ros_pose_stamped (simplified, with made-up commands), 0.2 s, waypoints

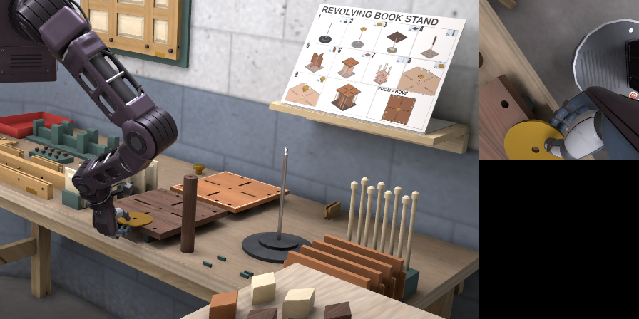R 289 -51 44, 76 55 -34, -28 -20 -94, 11, tips 13 26 104, 20 50 105, 5 50 105, -8 34 56, -18 33 50. Base. Camera -316 -1619 696, 49 83 -27, 87 -49 6
pose: {position: {x: 0.2892, y: -0.0511, z: 0.0440}, orientation: {x: -0.729, y: 0.374, z: -0.261, w: 0.510}}
gripper: {position: 0.0108}
thumb: {thumb_x: 0.0125, thumb_y: 0.0264, thumb_z: 0.1043}
index: {index_x: 0.0203, index_y: 0.0497, index_z: 0.1054}
middle: {middle_x: 0.0055, middle_y: 0.0499, middle_z: 0.1055}
ring: {ring_x: -0.0082, ring_y: 0.0339, ring_z: 0.0557}
little: {little_x: -0.0182, little_y: 0.0329, little_z: 0.0504}
base: {forward: 0.0000, left: 0.0000, turn_left: 0.000}

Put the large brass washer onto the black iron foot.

gripper: {position: 0.0024}
thumb: {thumb_x: 0.0125, thumb_y: 0.0296, thumb_z: 0.1043}
index: {index_x: 0.0203, index_y: 0.0447, index_z: 0.1054}
middle: {middle_x: 0.0055, middle_y: 0.0439, middle_z: 0.1054}
little: {little_x: -0.0181, little_y: 0.0329, little_z: 0.0505}
